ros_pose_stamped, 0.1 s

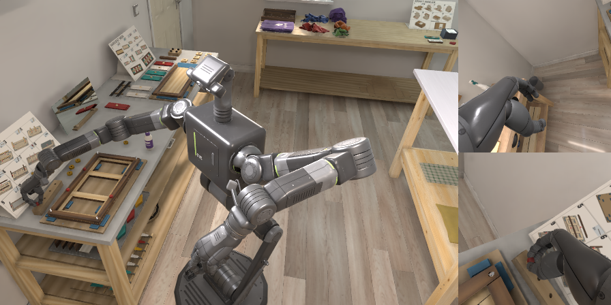R 622 -473 55, 0 0 -100, 94 -34 0, 6, tips 15 36 125, 24 57 126, 6 57 125, -10 41 57, -21 40 52. L 333 394 362, 0 0 -100, -95 30 0, 46, tips 15 -16 124, 24 -77 125, 6 -77 125, -10 -40 66, -22 -39 60. Base. Camera 622 812 1119, -50 -61 -62, -78 62 1
right_pose: {position: {x: 0.6221, y: -0.4730, z: 0.0548}, orientation: {x: 0.819, y: 0.573, z: 0.001, w: 0.000}}
right_gripper: {position: 0.0057}
right_thumb: {thumb_x: 0.0149, thumb_y: 0.0361, thumb_z: 0.1248}
right_index: {index_x: 0.0244, index_y: 0.0570, index_z: 0.1257}
right_middle: {middle_x: 0.0064, middle_y: 0.0567, middle_z: 0.1254}
right_ring: {ring_x: -0.0096, ring_y: 0.0411, ring_z: 0.0575}
right_little: {little_x: -0.0214, little_y: 0.0404, little_z: 0.0521}
left_pose: {position: {x: 0.3330, y: 0.3945, z: 0.3617}, orientation: {x: 0.592, y: -0.806, z: 0.001, w: 0.002}}
left_gripper: {position: 0.0459}
left_thumb: {thumb_x: 0.0148, thumb_y: -0.0161, thumb_z: 0.1242}
left_index: {index_x: 0.0237, index_y: -0.0769, index_z: 0.1252}
left_middle: {middle_x: 0.0057, middle_y: -0.0770, middle_z: 0.1248}
left_ring: {ring_x: -0.0102, ring_y: -0.0399, ring_z: 0.0657}
left_little: {little_x: -0.0216, little_y: -0.0389, little_z: 0.0598}
base: {forward: 0.0000, left: 0.0000, turn_left: 0.000}

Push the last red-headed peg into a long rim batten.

right_pose: {position: {x: 0.6225, y: -0.4731, z: 0.0755}, orientation: {x: 0.819, y: 0.573, z: 0.001, w: 0.000}}
right_gripper: {position: 0.0000}
right_thumb: {thumb_x: 0.0160, thumb_y: 0.0514, thumb_z: 0.1200}
right_index: {index_x: 0.0224, index_y: 0.0490, index_z: 0.1227}
right_middle: {middle_x: 0.0061, middle_y: 0.0506, middle_z: 0.1225}
right_ring: {ring_x: -0.0106, ring_y: 0.0420, ring_z: 0.0567}
right_little: {little_x: -0.0210, little_y: 0.0403, little_z: 0.0521}
left_pose: {position: {x: 0.3328, y: 0.3946, z: 0.3617}, orientation: {x: 0.592, y: -0.806, z: 0.001, w: 0.002}}
left_gripper: {position: 0.0460}
left_thumb: {thumb_x: 0.0149, thumb_y: -0.0164, thumb_z: 0.1242}
left_index: {index_x: 0.0237, index_y: -0.0762, index_z: 0.1251}
left_middle: {middle_x: 0.0058, middle_y: -0.0769, middle_z: 0.1249}
left_ring: {ring_x: -0.0104, ring_y: -0.0401, ring_z: 0.0658}
left_little: {little_x: -0.0213, little_y: -0.0391, little_z: 0.0591}
base: {forward: 0.0002, left: 0.0001, turn_left: 0.000}
